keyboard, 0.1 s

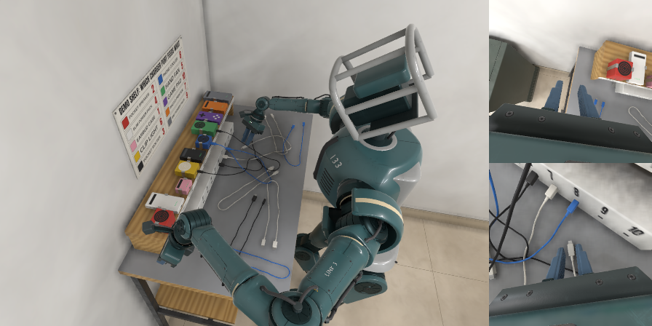R -4 1023 1169, -40 87 -28, -59 -1 81, 21. L -224 781 431, -50 86 12, 22 0 97, 30. Base. Camera 1060, -1 71 71, 100 1 0

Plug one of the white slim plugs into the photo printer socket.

R> z8
